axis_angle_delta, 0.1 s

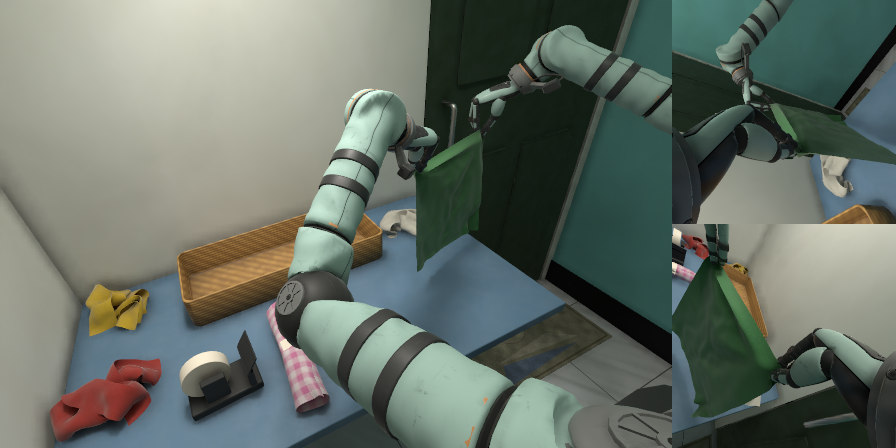R 680 -201 1070, 6 13 -99, 70 70 14, 0, tips 12 33 105, 18 41 105, 3 37 104. L 612 13 1069, 39 -20 -90, -9 96 -26, 0, tips 13 -35 105, 19 -40 105, 5 -38 105. Base. Camera 98 397 1370, 77 -30 -56, -42 -91 -8

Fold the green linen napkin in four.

right position: 1.6 0.2 -0.5; rotation: -0.43 -0.87 -0.24 0.1; thumb: 0.2 2.3 -1.0; index: -0.2 -1.5 -0.8; middle: 0.1 -0.4 -0.2
left position: 1.6 0.1 -0.5; rotation: -0.17 0.02 0.99 0.1; thumb: 0.2 -2.2 -1.0; index: -0.3 1.4 -0.6; middle: -0.1 0.7 -0.4
base: 0.0 0.0 0.0
